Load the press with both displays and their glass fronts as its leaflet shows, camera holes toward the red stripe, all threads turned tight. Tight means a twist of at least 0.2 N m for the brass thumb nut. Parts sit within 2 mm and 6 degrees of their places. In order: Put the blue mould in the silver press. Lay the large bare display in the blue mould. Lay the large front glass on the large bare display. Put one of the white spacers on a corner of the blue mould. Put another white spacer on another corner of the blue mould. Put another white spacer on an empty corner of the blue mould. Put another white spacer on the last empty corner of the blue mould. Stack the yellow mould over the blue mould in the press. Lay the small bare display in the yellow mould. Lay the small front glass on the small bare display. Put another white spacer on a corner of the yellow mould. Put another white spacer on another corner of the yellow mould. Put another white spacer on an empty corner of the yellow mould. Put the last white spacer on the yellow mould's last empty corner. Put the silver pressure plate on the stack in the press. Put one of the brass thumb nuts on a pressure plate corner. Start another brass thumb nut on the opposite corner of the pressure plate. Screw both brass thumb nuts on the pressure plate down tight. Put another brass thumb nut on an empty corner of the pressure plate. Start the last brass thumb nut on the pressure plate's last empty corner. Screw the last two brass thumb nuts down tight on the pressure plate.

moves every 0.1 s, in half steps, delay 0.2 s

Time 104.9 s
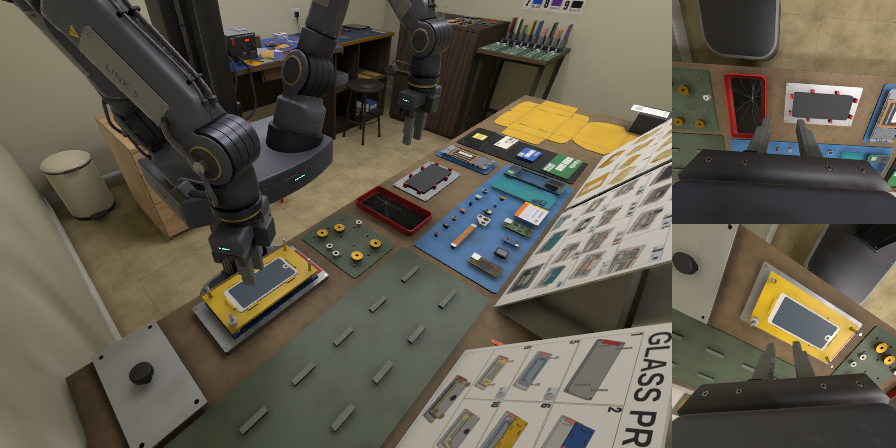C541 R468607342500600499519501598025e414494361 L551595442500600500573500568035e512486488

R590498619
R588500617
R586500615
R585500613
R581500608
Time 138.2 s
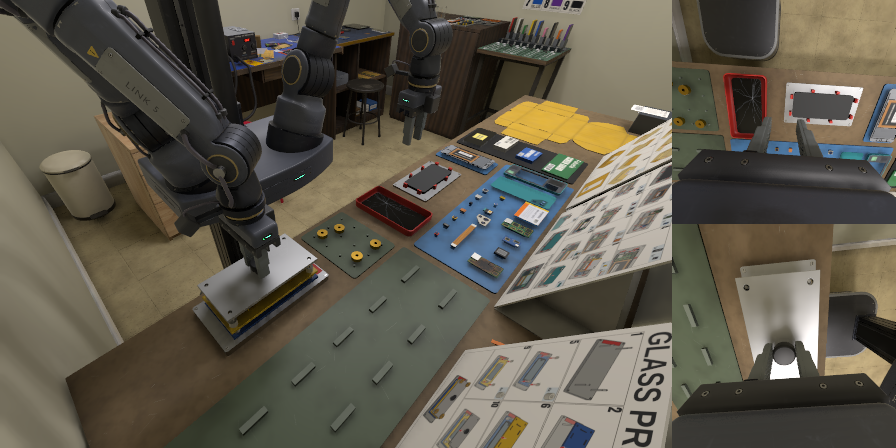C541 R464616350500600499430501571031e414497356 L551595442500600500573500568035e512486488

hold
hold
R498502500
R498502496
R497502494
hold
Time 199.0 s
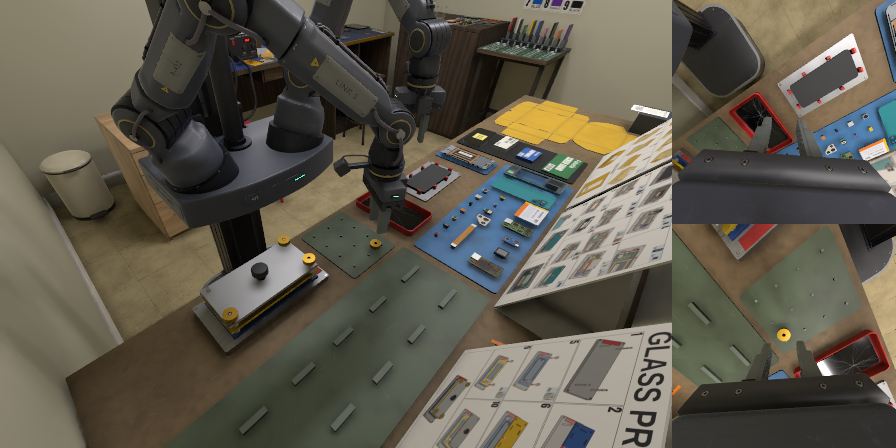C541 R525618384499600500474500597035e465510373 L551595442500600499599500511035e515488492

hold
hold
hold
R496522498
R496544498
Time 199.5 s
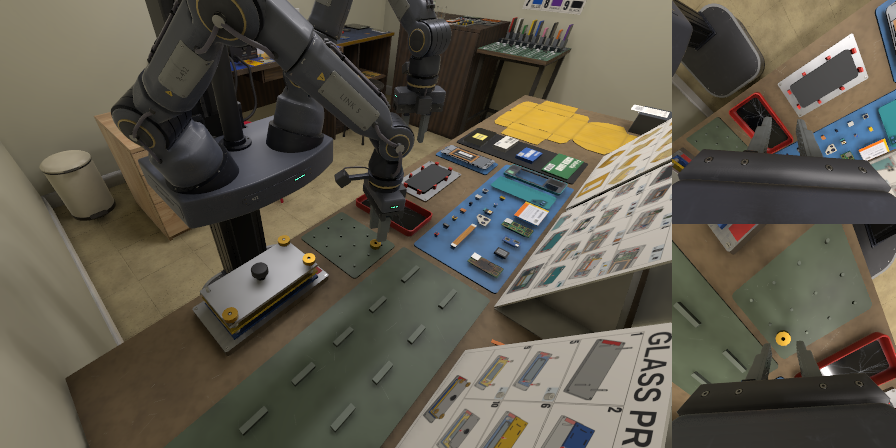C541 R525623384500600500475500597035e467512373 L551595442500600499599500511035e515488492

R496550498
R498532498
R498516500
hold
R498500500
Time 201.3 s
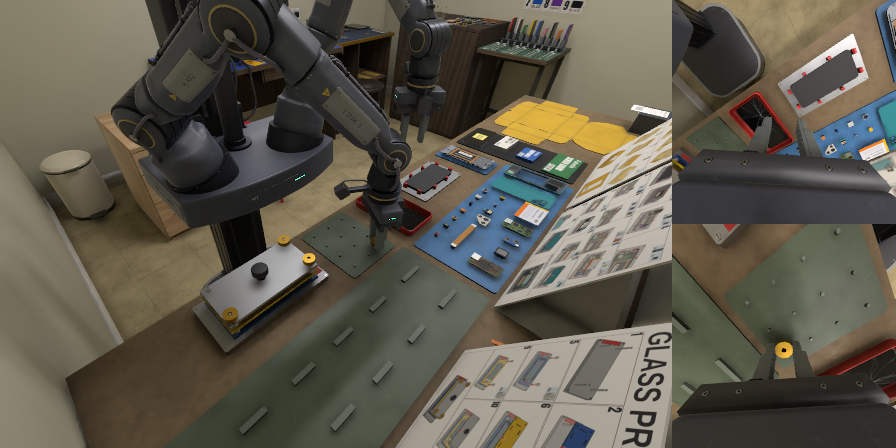C541 R525629383500600500475500597024e470516373 L550595441500600499599500512035e515488492

R459420478500480500500 L460508452500456500500
R434432465500470500500 L446512432498436500500
R410450456500460500500 L436516417500422500500
R395474447500452500500 L429518407500414500500
R387488440500446500500 L427518404500410500500e535516422
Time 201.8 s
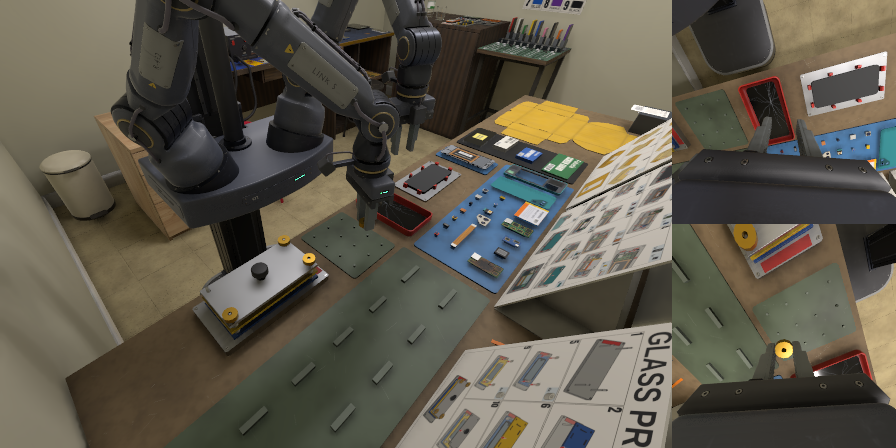C541 R514611378500600500458500591024e456504370 L542598430500600500588500548035e519489488

R376496438500440502500 L422520398498404500500e526518408
R372498436500438502500 L422520396498402500500e512516396
R366498433500436502500 L417520393498400500500
R365498431500436500500 L417520393500398500500
R370500434500438500500 L420522394500398500500
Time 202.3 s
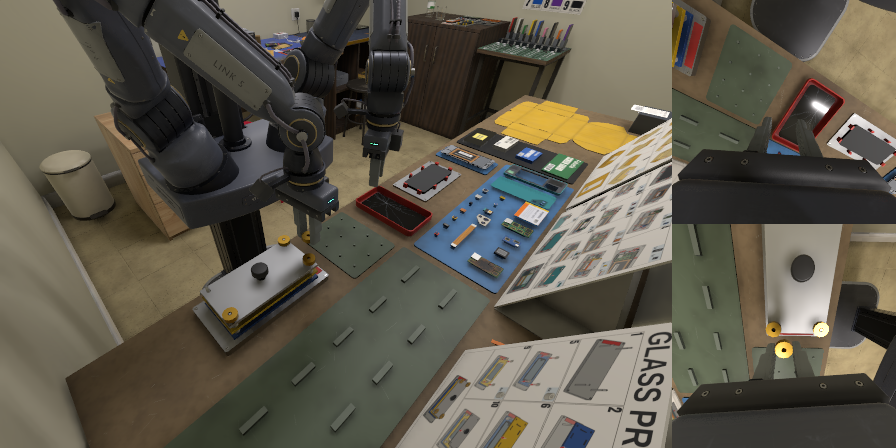C541 R480609361500600500416500554024e424496360 L520604401500600500516500599035e525493460

R374500438500440500500 L422522396498400500500
R389504444498444500500 L422520398498402498500
R404508453498452502500 L424520400498404500500e437528405
R425514462498462502500 L431518409498412500500e438530416
R447516474500474502500 L441516422498422500500e428526432
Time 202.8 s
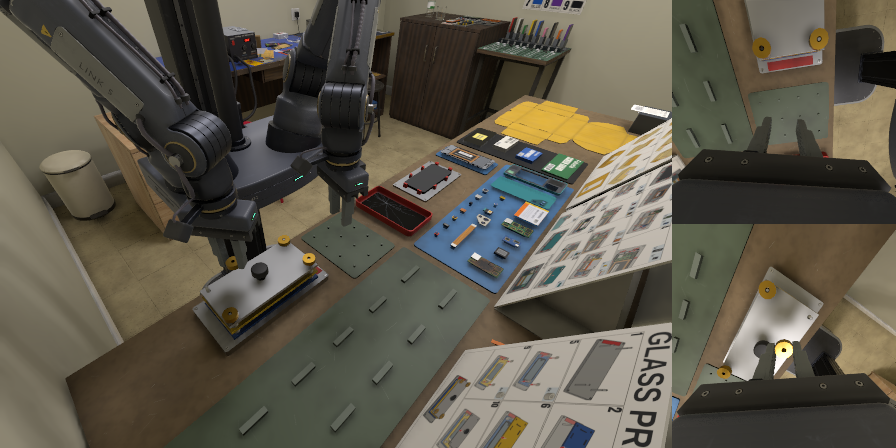C541 R452610347501600500401501511024e403493362 L501609377500600501441500581035e515497436

R470514487500484500500 L455512439498440500500e424518448
R485510496 L465508454498456500500e431516462
R496506500 L481504474498474500500e455510479
R500504502 L488502487498484500500e471506489
Le481502494
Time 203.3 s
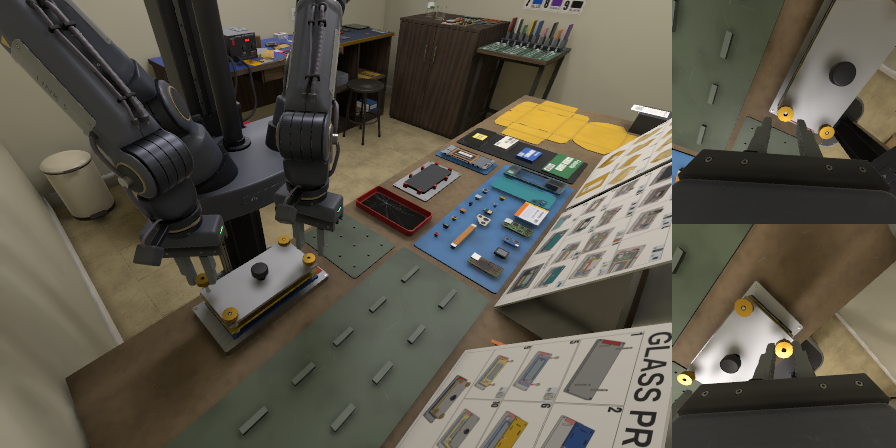C541 R442613342500600500400500494024e398493363 L488613360500600501407500537035e496503420

L498500500
hold
hold
hold
hold
hold
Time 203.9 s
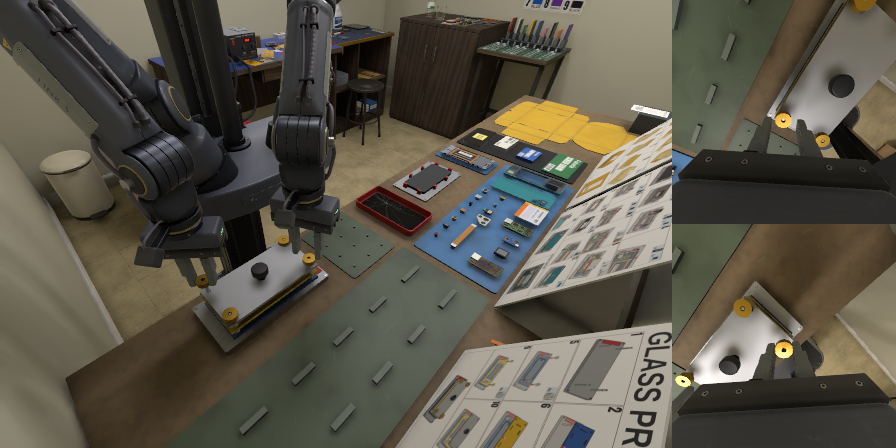C541 R442614342500600500400500494024e398494362 L487613358500600500406500533035e492504418

R500498504 L502498504
R503498506 L503498506
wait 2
L500500502
hold
R498500504 L500508502e491504493
R498504504 L502518502e486508487
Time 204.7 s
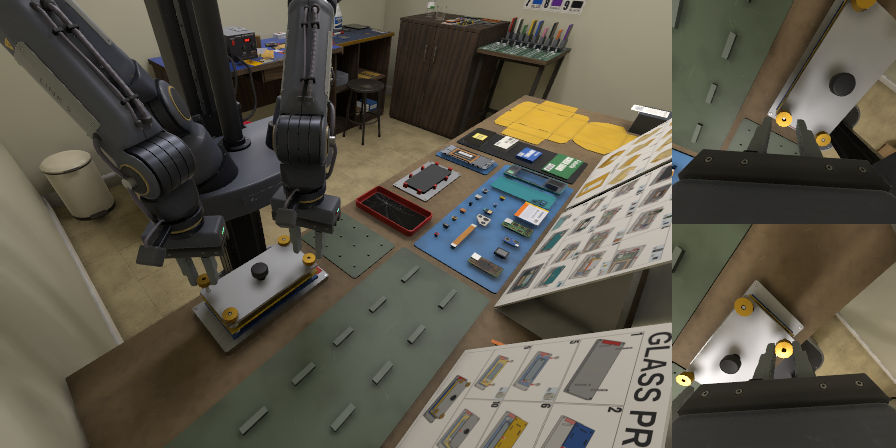C541 R443614342500600500400500494024e398494362 L488613359500600500406500533035e492504419

R498510504 L500524502e486512485
R498514504 L500524504e488514487
R498510504 L500516504
R500504502 L500506502
hold
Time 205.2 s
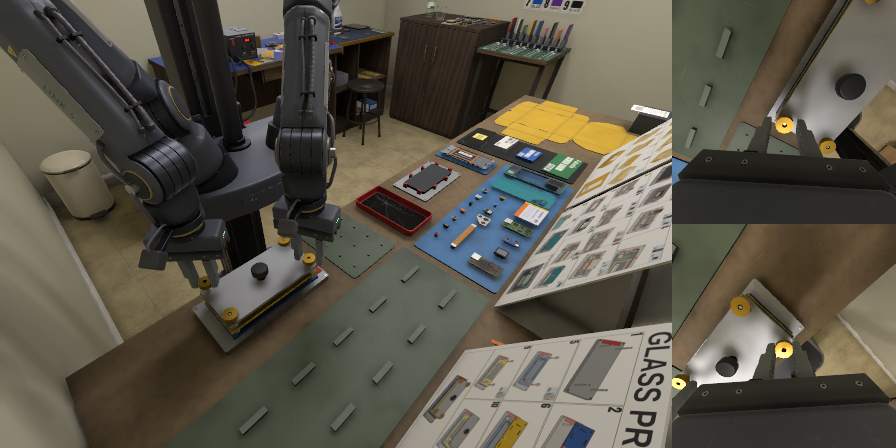C541 R442617343500600500400500494024e399495361 L488618359500600500406500533035e489506416

hold
R500506502
R500512502 L500498504500500500479
R500510502
R500502504
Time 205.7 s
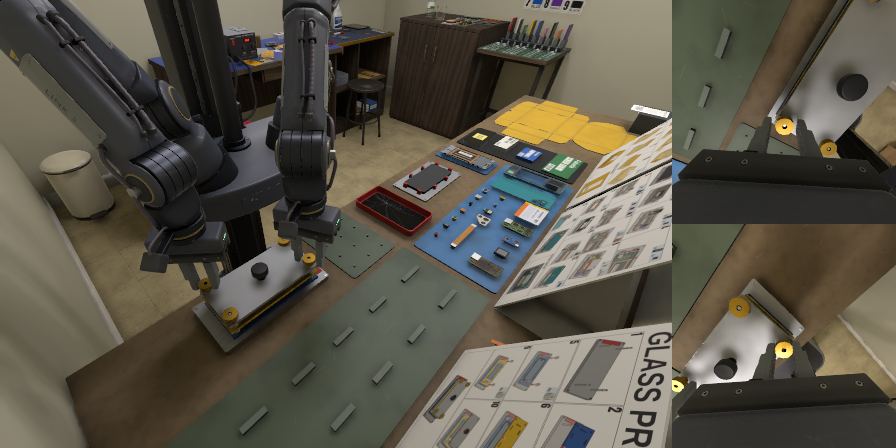C541 R442618342500600500400500494024e400496359 L488619359500600500406500533035e489506416

hold
hold
hold
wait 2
R500500504500546500500 L502498502500546500500
R500502504500592500500 L502498502500594500500
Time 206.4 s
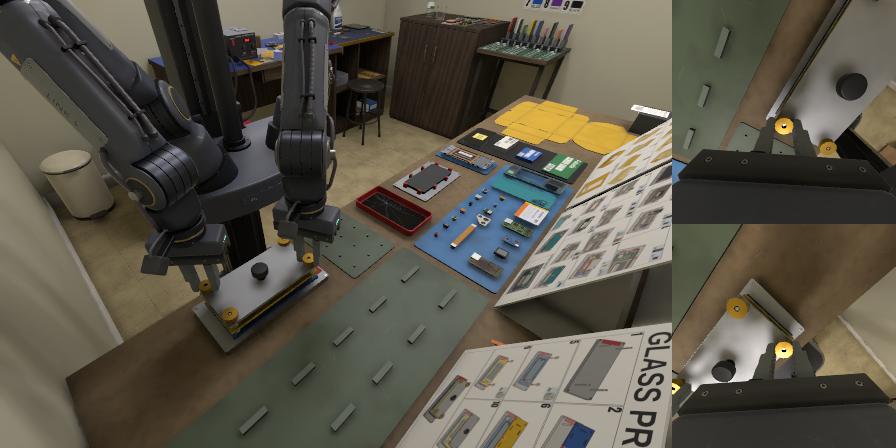C541 R442619342500600500400500494024e400496359 L488619359500600500406500533024e489506416

R500502504500616500500 L502498502500616500500
R500502504500620500500 L500498502500618500500
R500502504500622500500 L500500502500620500500
R498502504500620500500 L500500502500618500500e550514500
R498502504500622500500 L500500502500620500500
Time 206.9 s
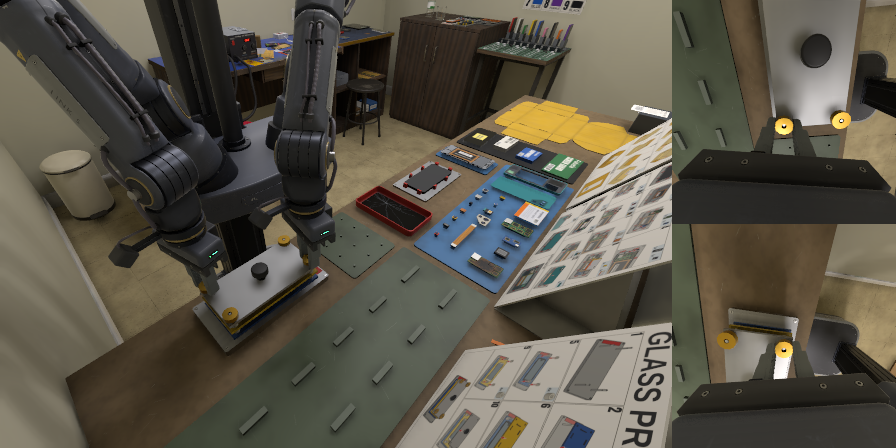C541 R442619342500600500428500569024e404494361 L488619359500600500461500592023e499508416

R498502504500620500500 L500500504500618500500
R498502504500620500500 L500500504500620500500
R499502506500620500500 L500500504500620500500
R499502506502622500500 L500500504500620500500
R499502506502620500500 L500500504500618500500e542524501
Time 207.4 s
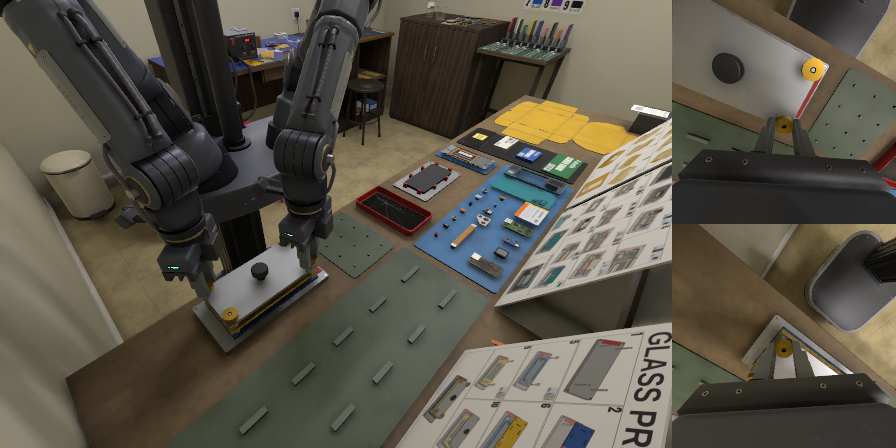C541 R443619342500600499514500599024e409492363 L488619358500600500552500585023e508511416

R499502506502620500500 L501500506500618500500
R499502506502620500500 L501500506500618500500
R499502508502622500500 L503500506500620500500
R499502508500620500500 L503500506502618500500
R501502508502618500500 L503500506502616500500e534530500
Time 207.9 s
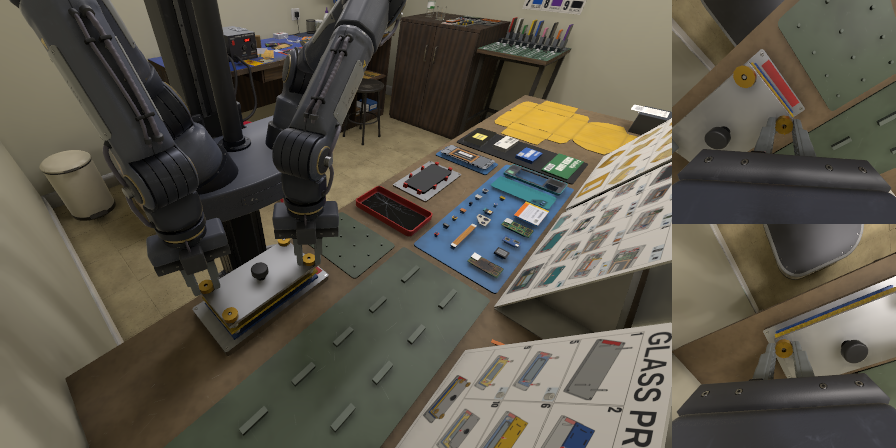C541 R442619342500600500597500525024e416490367 L488619358500600499599500484023e519517417

R501502508502620500500 L503500506500618500500
R501502508502620500500e531500511 L503500506500618498500
R501502508500620500500e531500511 L504500504500618498500
R501502508500618500500e536500512 L504500504502618498500
R503502508500620500500e540502516 L504500504500620498500
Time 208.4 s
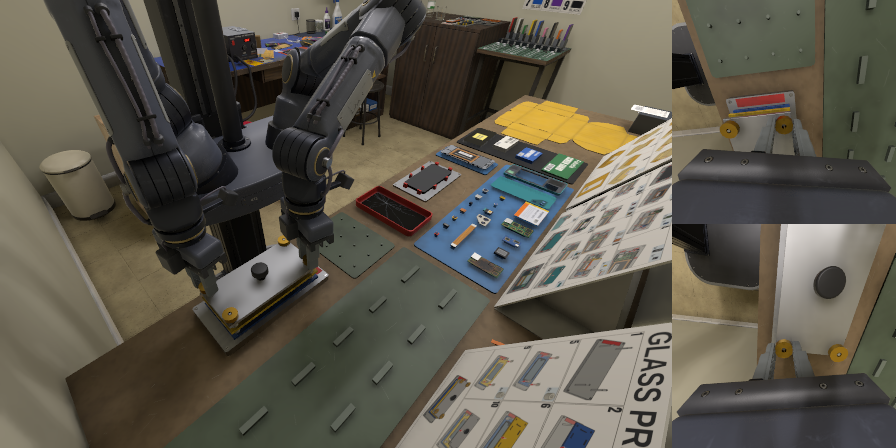C541 R442619342500600500577500436024e423489370 L487619358500600500545500411023e526523417

R503502506500620498500e542504517 L504500504500618500500
R503502506500620498500 L504500504500618500500
R503502506500622500500 L504500502500620498500
R503502506500618500500 L504500502500616498500e516528498
R503502506500600498500 L504500502500598498500
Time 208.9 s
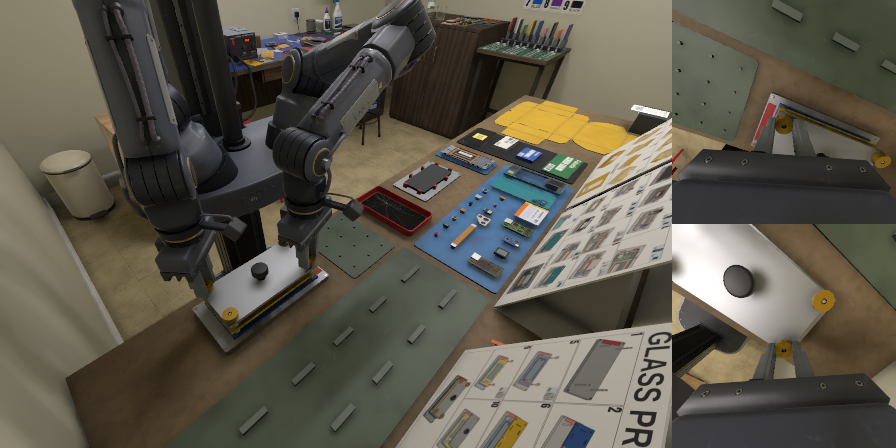C541 R442619342500600500483500402024e432489375 L487619359499600500445500417023e531530417

R502502504500578500510 L504500502500576500510
R502502504500548500509 L504500502500546500509
hold
hold
L496498502
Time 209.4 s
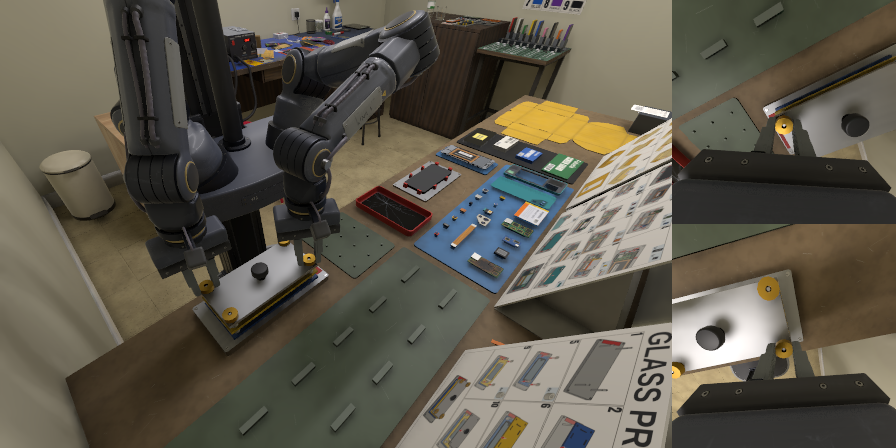C541 R442619342499600500418499442024e441491380 L488619359500600500402500479025e534535416

hold
hold
hold
hold
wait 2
R500498502500452500500 L500500502500452500500
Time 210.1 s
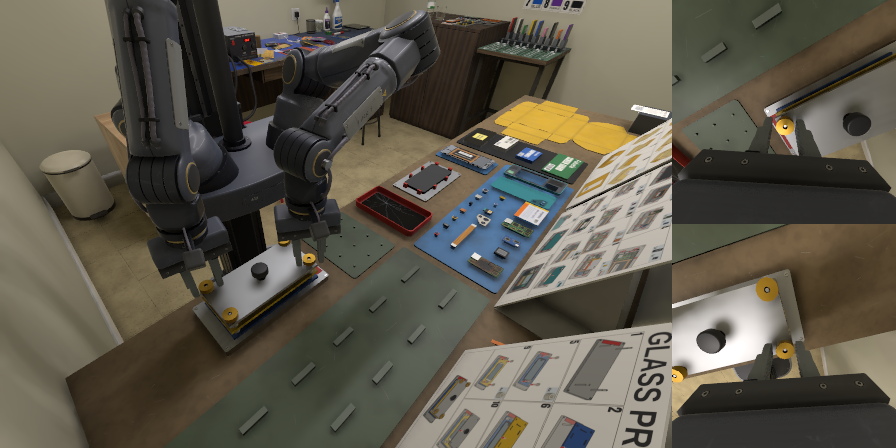C541 R442619342500600500418500443033e442491379 L488619359500600500402500480032e534535416

R500500502500404500500 L500500502500404500500e490484499
R498500502500380500500 L498498502500380498500
R498498502500380500500 L498498502500380498500
R500498502500378500500 L500498502498378500500e484476500
R500498502500378500500 L500500502498376500500
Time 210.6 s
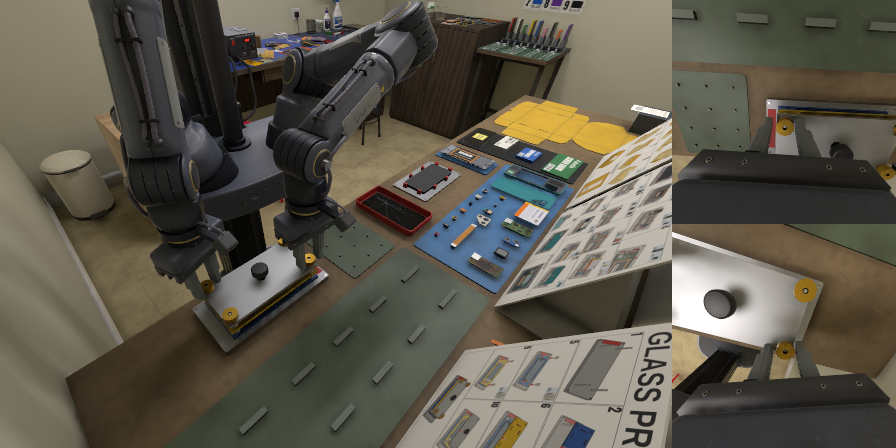C541 R442619342500600500469500405033e436490376 L488619359500600500434501425032e532531416

R500500502500378500500 L500500502500376500500
R498500502500380500500e455504475 L498498502500380500500
R498498502500378500500 L500498502500378500500
R500498502500378500500 L500498502500376500500e478478500
R500498502502378500500 L500500502500376500500
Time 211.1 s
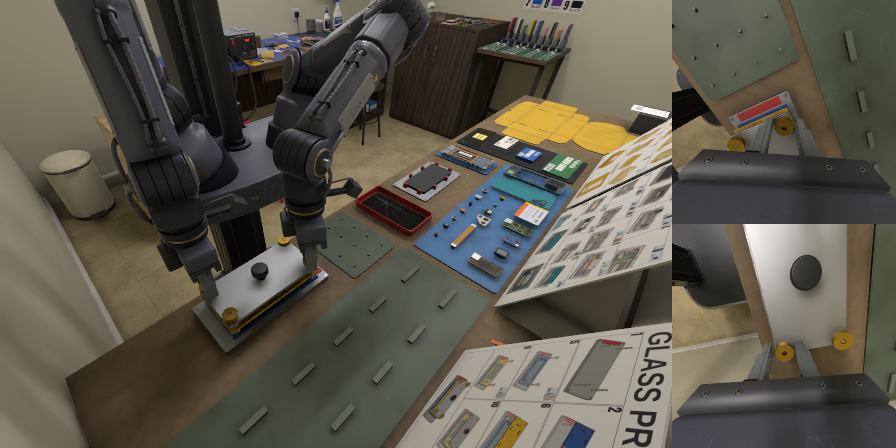C541 R442620342500600500570500428033e425490371 L488619359500600500536500407032e527524416

R500500502500378500500 L500500502500378500500
R498498502500376500500 L500500502500376500500
R500498504500380500500 L500498502498378500500
R500498502500380500500 L500498504500378500500e470478499
R500500502500376500500 L500498504500376500500
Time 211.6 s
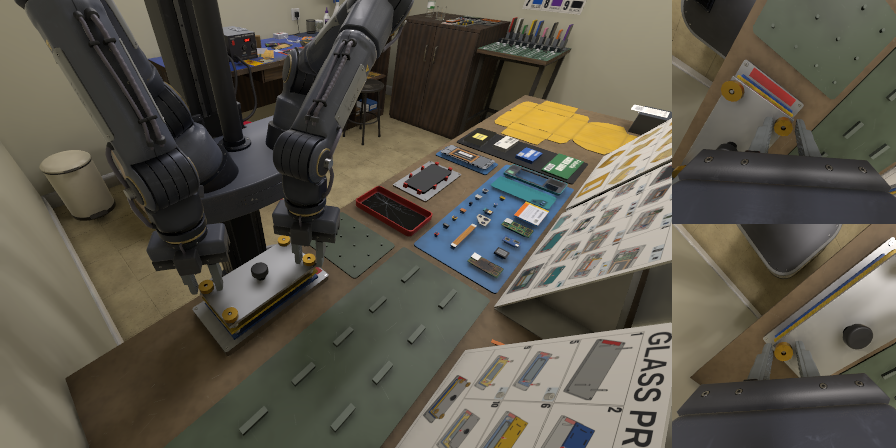C541 R442619342500600500596500529033e416491366 L488620359500600500599500488032e519518416

R500500502500378500500 L500500502500378500500
R500500502500378500500 L500498502500378500500
R500498502500378500500 L498498502498378500500e464484498
R500498502498378500500 L500498502498378500500
R500498502498378500500 L500500504500378500500
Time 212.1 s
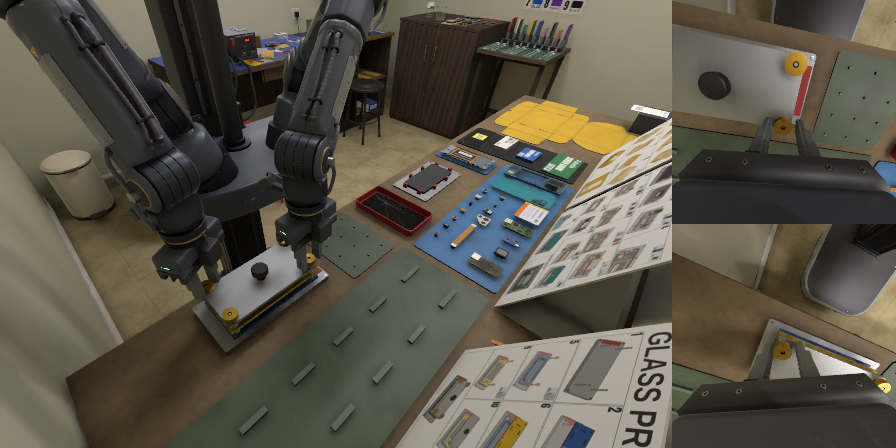C541 R442620342500600500518500598033e409493362 L488619359500600500555500583032e509512416

R498500504500378500500 L500500502500378500500
R498500502500378500500 L500500502500378500500
R500500502500382500500 L500498502500382500500
R500498504500396500500 L500498502500396500500e466494498
R500498504500418500482 L500498502500418500482
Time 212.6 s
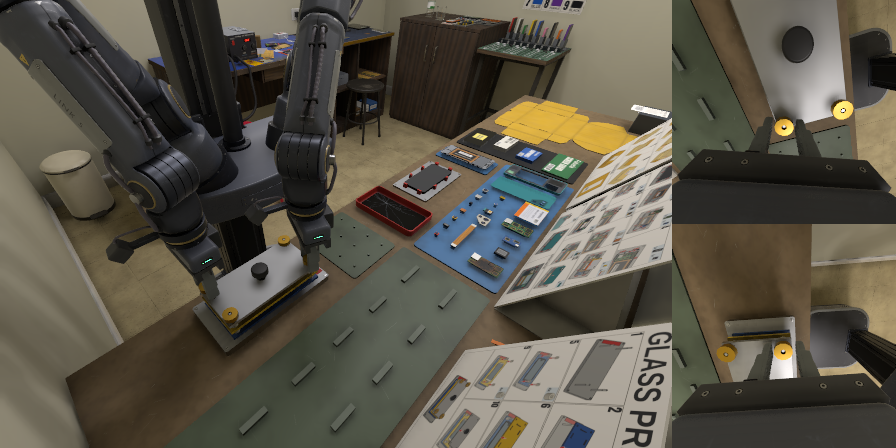C541 R442620342500600500422500562033e404495359 L488620359500600500452500588032e498508416

R500498502500454500500 L500500504500456500500
L500500504500484498500
L500500504
hold
hold
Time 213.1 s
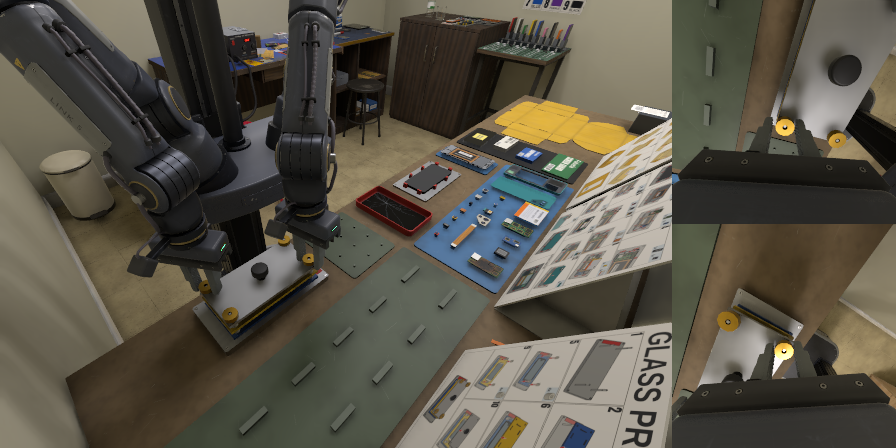C541 R442620342500600500402500518024e401496358 L488620359500600501416500555023e492507415

hold
hold
R500498502500548500500 L500498500498550500500
R500498502500596500500 L500498500498598500500
R500498502498620500500 L500498502500620500500
R500498502498622500500 L500498502500622500500e555514502
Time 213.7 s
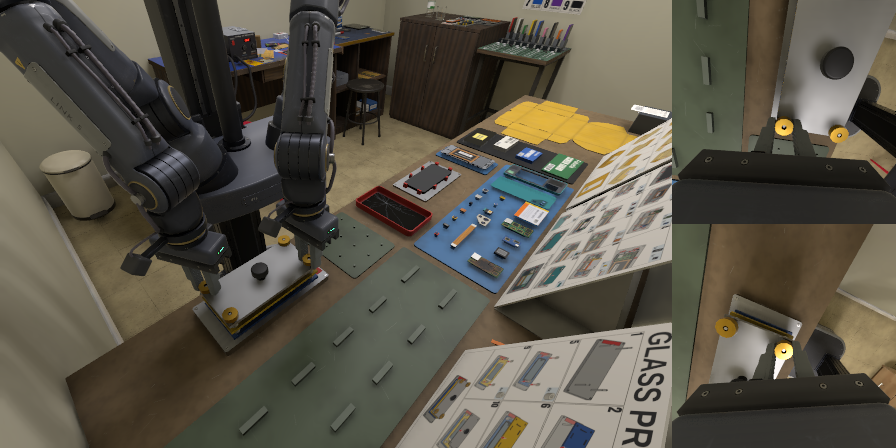C541 R442620342500600500408500539024e402496358 L488620359500600500431500572023e493507415

R498498504500624500500 L500498502500622502500
R498500504500624500500 L500498502500624502500
R498500504500624500500 L500498504500624500500
R498500504500622500500 L500498504500622500500
R499500506500624500500 L500498504500622500500
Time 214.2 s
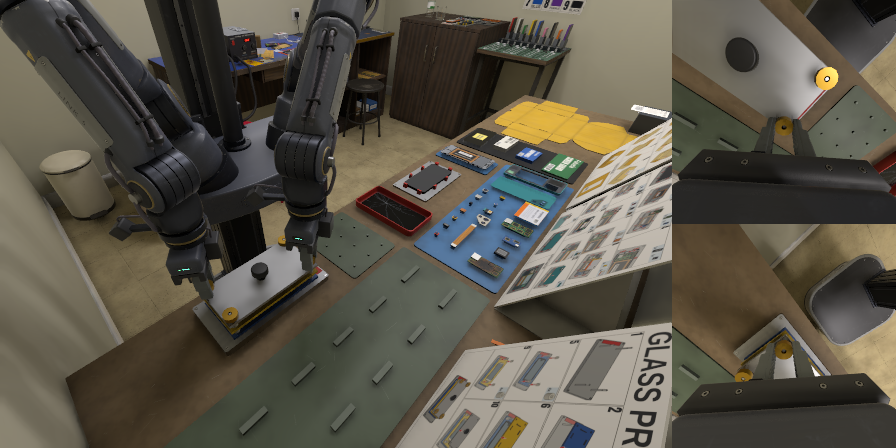C541 R443620342500600500503500600024e408493362 L488620358500600500542500591023e507511416

R499500506500624500500 L500498504500624500500
R499500506500624500500 L501498506502624500500e544528501
R499500506502622500500 L501498506502622500500
R499500508502624500500 L501498506502624500500
R499500508502620500500 L503498506502620500500
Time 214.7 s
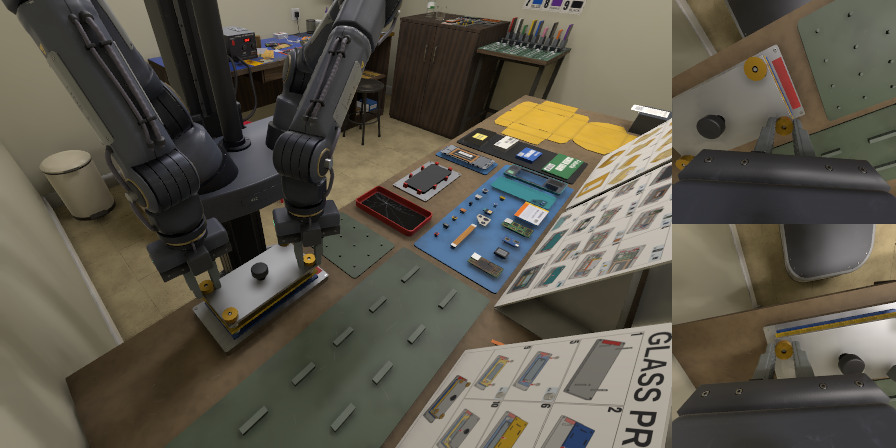C541 R442620342500600499585500552024e413492364 L488620358500600500599500515023e515515416

R499500508502622500500 L503498506500622500500
R501500508500622500500 L503498506500622500500e534530500
R501500508500624500500 L503498506502624500500
R501500508502622500500 L505498506502622498500
R503500508502624500500 L504498504500624498500
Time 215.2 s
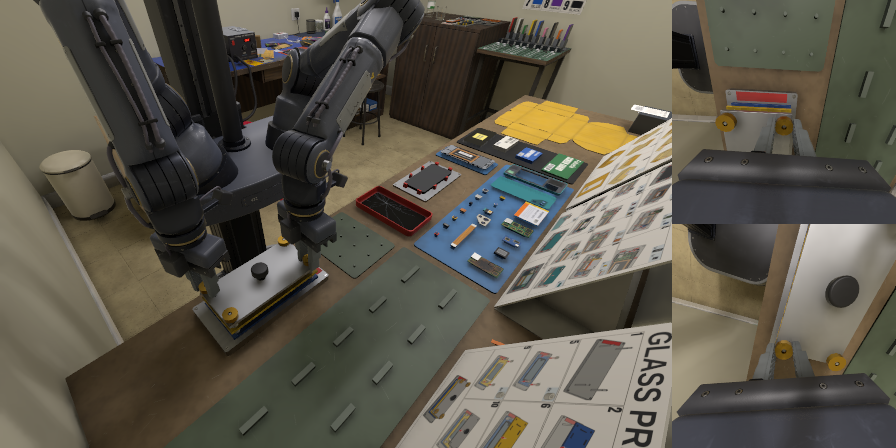C541 R442620342500600499581500441024e423490369 L487620358500600500551500414023e526523416

R503500508500624500500 L504498504500624500500e526532501
R503500508500624500500 L504498504500624500500
R503500506500620500500 L504498504500622498500
R503500506500622500500e540504516 L504498502500622498500
R503500506500618500500 L504498502500618500500e520530500
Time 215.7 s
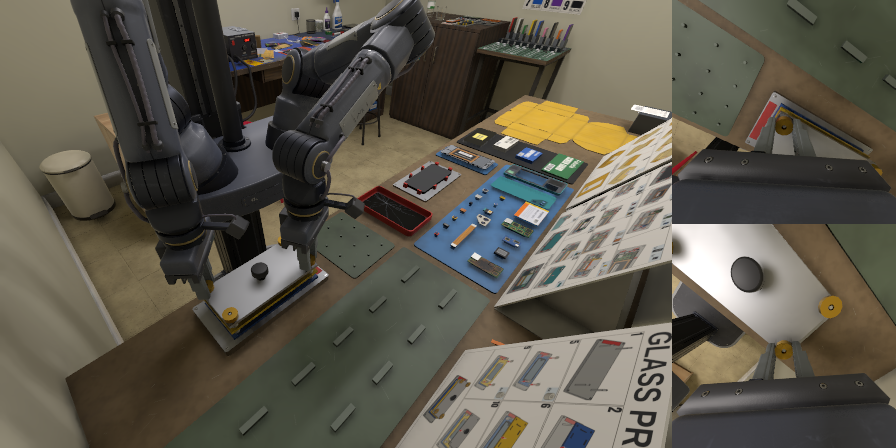C541 R442620342500600500484500401024e433490374 L487620359500600500446500416023e531530416

R503500506500604500500 L504498502500604500500
R504500504500584500510 L504498502500582500510
R502500504500546500509 L504498502500546500509
hold
hold
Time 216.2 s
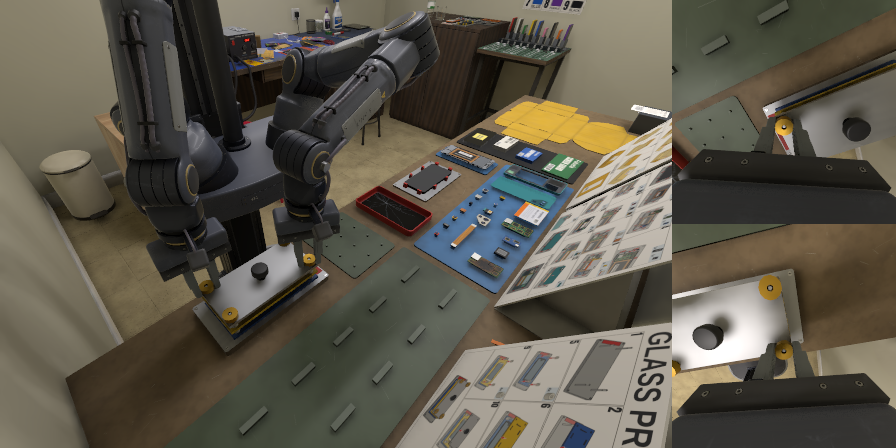C541 R442620342500600500419500442024e440491378 L488620359500600500403500477023e534535416

L498500502
hold
hold
hold
R500498502
L498498502
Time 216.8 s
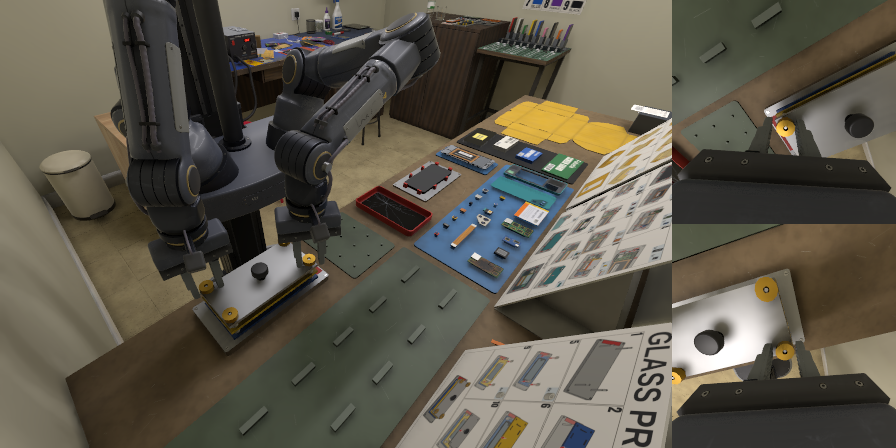C541 R442620342500600500418500443033e441492378 L488620359500600500402500480032e534535416

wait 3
R500498502500452500500 L498500502498452500500
R500498502500404500500 L498500502498404500500e490484499
R498498502500378498500 L498498502500378498500
R498500502500378498500 L500498502500378500500
R498498502500378500500 L500498502500378500500e484478500
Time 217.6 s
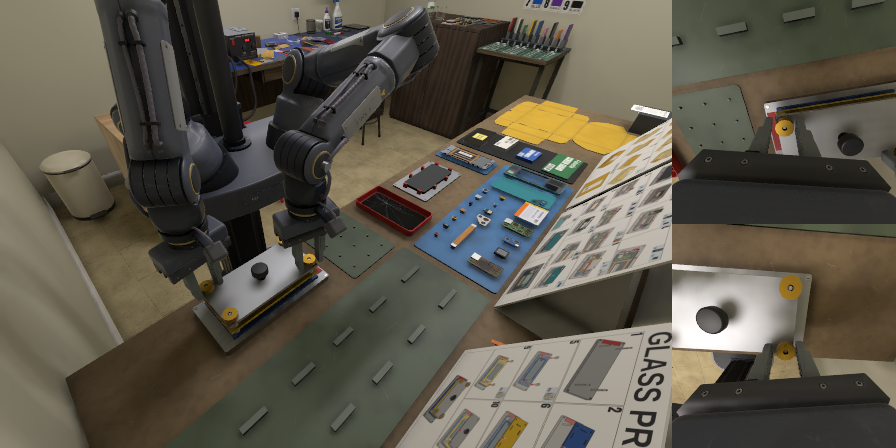C541 R442620342500600500449500414033e438491376 L488620359500600500419500441032e533533416

R500498502500376500500 L500498502500376500500
R500498502500378500500 L500498502500376500500
R500498502500380500500 L500498502500378500500
R500498502500380500500 L500500502500378500500e480478498
R500498502500380500500 L500498502500378500500
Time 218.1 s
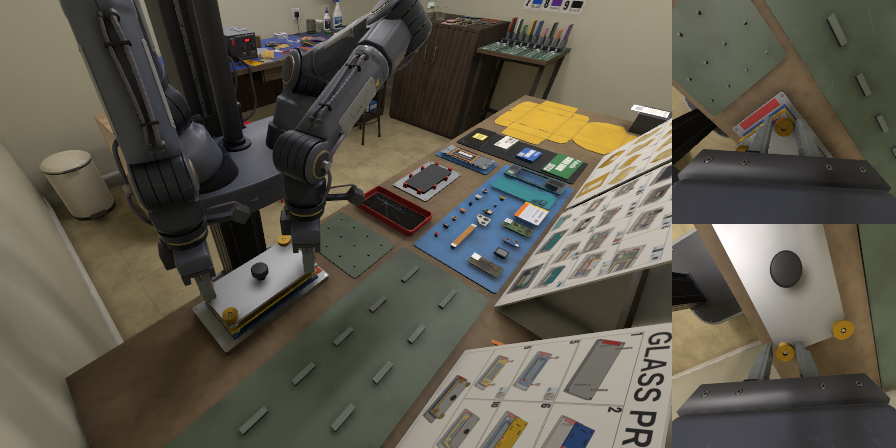C541 R442620342500600500553500415033e427490371 L488620359500600500516500401032e528527416

R500498502500378500500 L498498502500376500500
R498498502500376500500 L498498504500376500500
R498498502500378500500 L500498502500378500500
R500498502500378500500 L500498502500376500500e472478499
R500500504500380500500 L500498502498380500500
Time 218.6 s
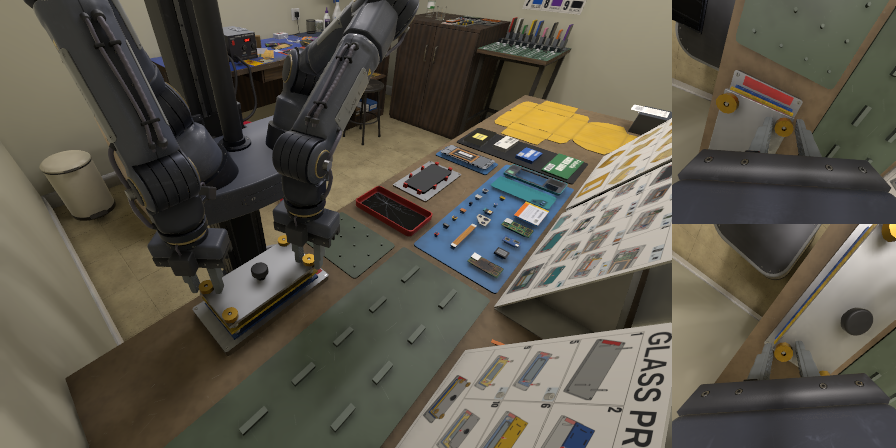C541 R442620342500600500598500519033e416491366 L488620359500600500598500479032e519518416

R500500502500380500500 L500498504498380500500
R500498502500378500500 L500500502500378500500
R500498502500380500500 L500498502500378500500
R500498502500378500500 L500498502500378500500e466484498
R500498502500378500500 L500498504500378500500
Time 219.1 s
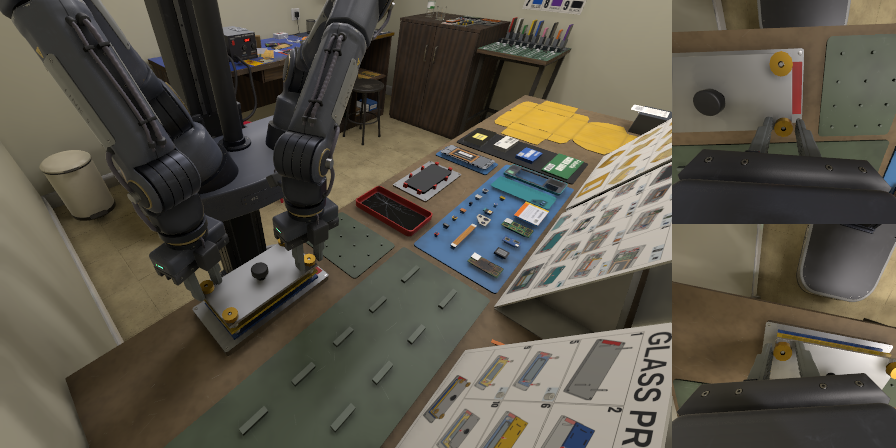C541 R442620342500600500539500592033e411492363 L488620359500600500572500569032e512513416

R500498502500380500500 L500500502500378500500
R498498504500380500500 L500498502498380500500
R498498504500376500500 L500498502498378500500
R500498502500380500500 L500498504500380500500e460492499
R500500502500398500500 L498498502500398500500
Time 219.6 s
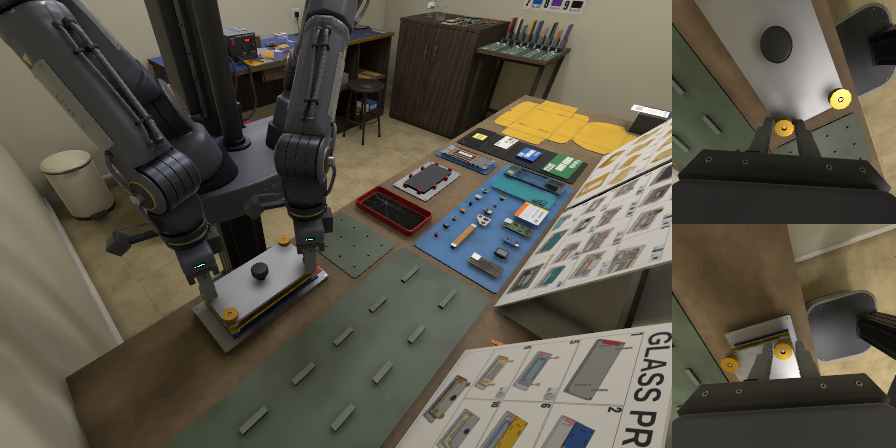C541 R442620342500600500437500577033e405495360 L488620359500600500472500596032e501509415

R500500502500422498482 L500500502500422500482
R500498502500454500500 L500498502500454500500
hold
hold
L500500504
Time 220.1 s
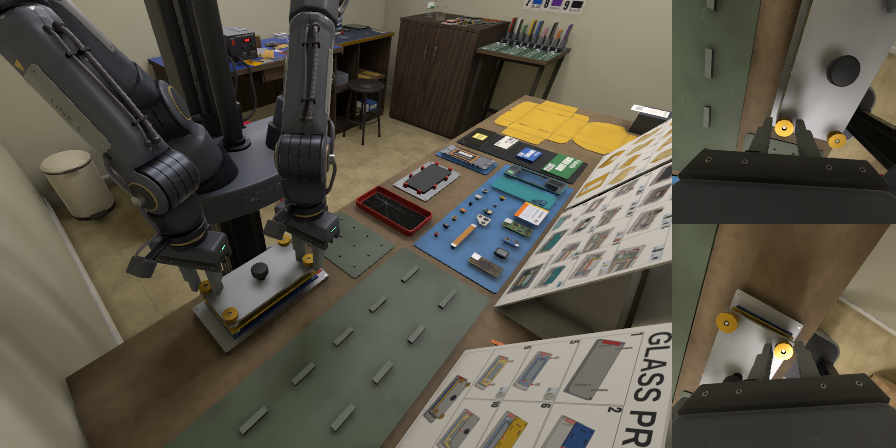C541 R442620342500600501402500518024e401497358 L488620358500600500416500555026e493507415

hold
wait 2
R500498502498548498500 L500500504500548500500
R500498502498596498500 L500500504500598500500
R500498502500620500500 L500500504500620500500
R500498504500622500500 L500500504500622500500e552514500
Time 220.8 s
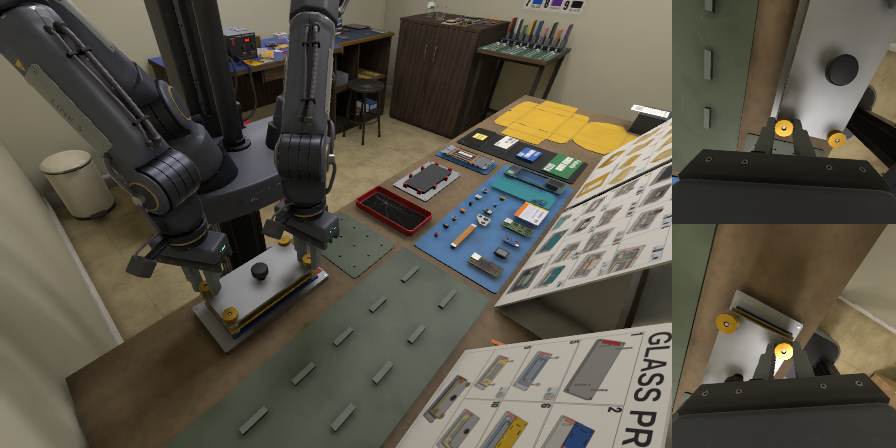C541 R442620342500600500405500530024e402496358 L488620359500600500424500565023e494507415

R498498504500624500500 L500500504500624500500
R498498504500624500500 L500500504500624500500
R498498504500624500500 L500500504500622500500
R498498504500622500500 L500500504500620500500
R499498506500624500500 L500500504500624500500
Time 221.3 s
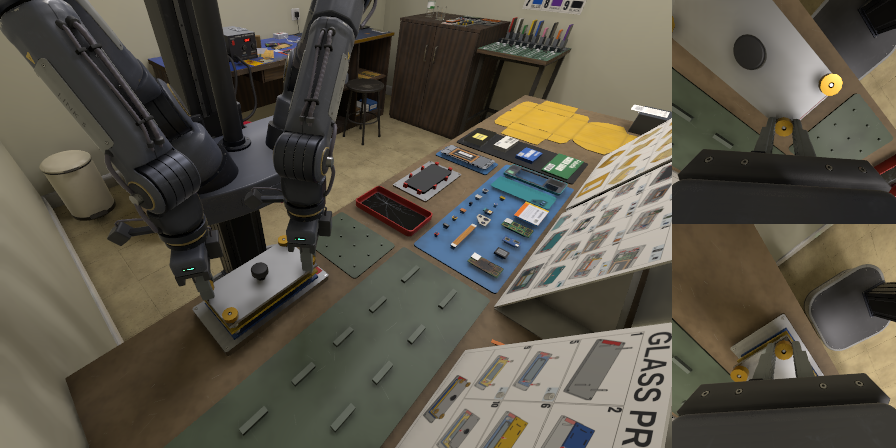C541 R443620342500600500491500600024e408493361 L488620359500600500531500595023e507511416

R499498506500622500500 L500500502500624500500e546528499
R499498506500624500500 L500500502500624500500
R499498506502624500500 L500500502500624500500
R499498508502622500500 L500500502502622500500
R499498508502622500500 L500500502502622500500
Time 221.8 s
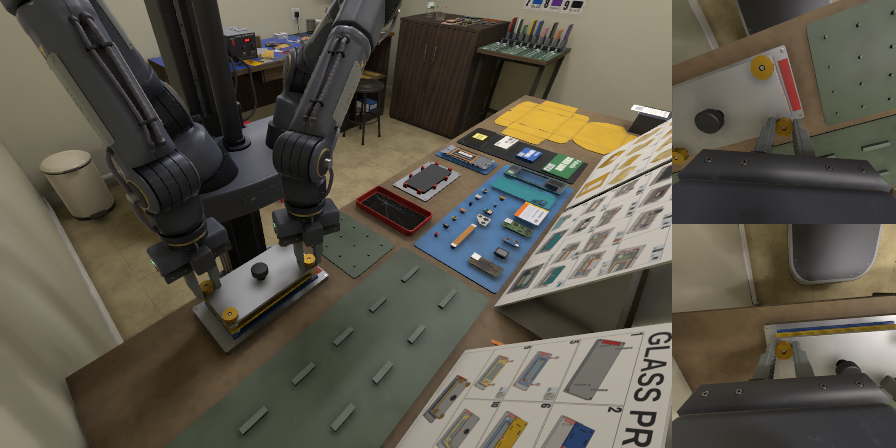C541 R442620342500600499578500562024e414492364 L488620359500600500596500527023e516516416

R501498508502626500500e528498513 L500500502500624500500e536534500
R501500508502622500500e528498513 L500500502500622500500
R501500508500622500500e532498514 L500500502500624500500
R501500508500624500500 L500500502500624500500
R503500508502622500500 L500500502500622500500
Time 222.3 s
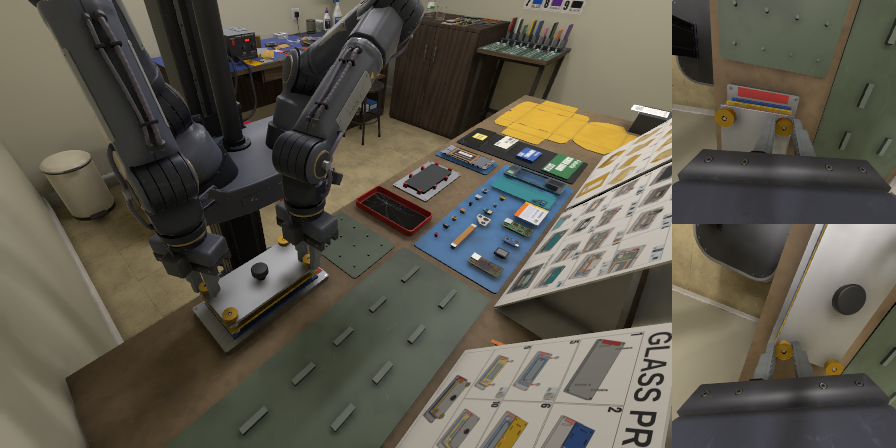C541 R442620342500600500591500459024e421490368 L488620359501600500569500427023e525523416

R503500508502622500500 L500500502500622500500
R503500508500620500500 L500500502500622500500
R503500506500622500500 L500500502500622500500e522532500
R503500506500622500500 L500500504502622500500
R503500506500618500500 L500500504502618500500
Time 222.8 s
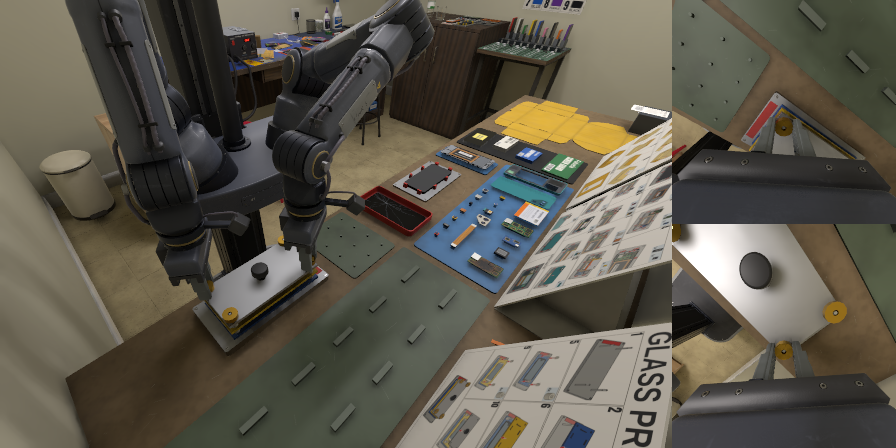C541 R442620342500600500505500400024e430490372 L488620359500600500466500406023e530529416

R503500506500604500500 L500500504500606500500
R502500504500580500510 L500500504500580500510e512522499
R502500504500546500509 L500500504500546500509
hold
hold
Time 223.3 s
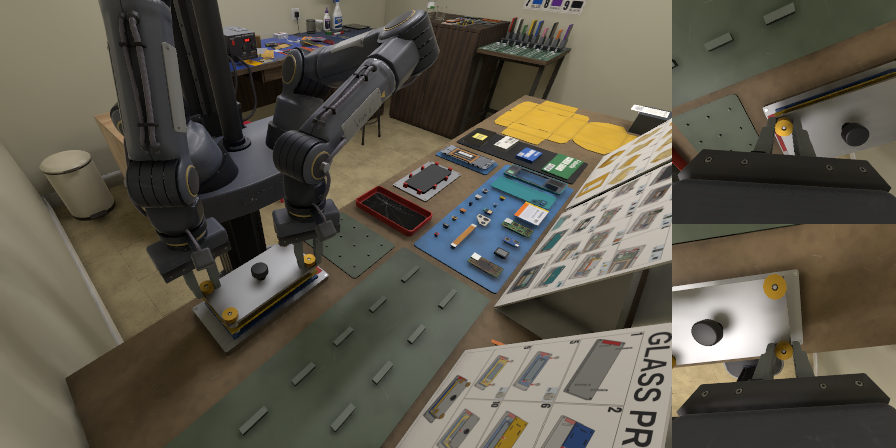C541 R442620342500600500422500437024e441491377 L488620359500600500404500472023e534535416

L500500502500500500500
hold
hold
hold
hold
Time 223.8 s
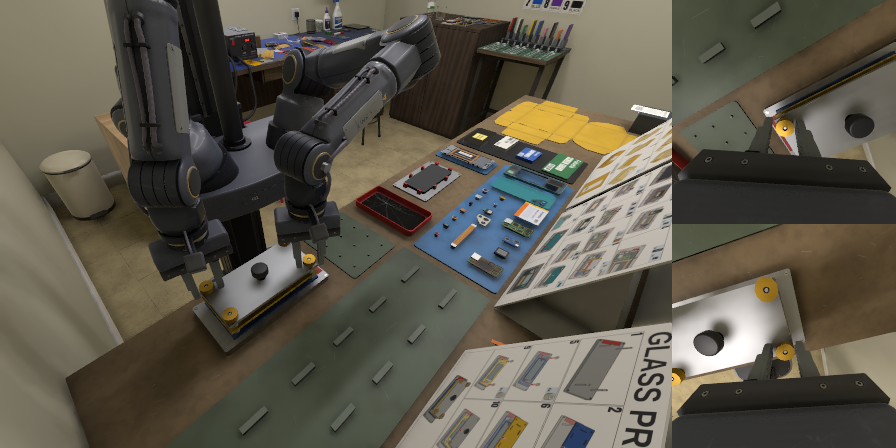C541 R442621342500600500418500443033e442492378 L488620359500600500402500481032e535536416

R500498502500452500500 L498498502500450500500
R500498502500402500500 L498498502500400500500
R498498502500378498500 L498498502500378500500e486478500
R498498502500374498500 L500498502500374500500
R500498502500374500500 L500500502500374500500
R500498502500374500500e455498475 L500498502500372500500
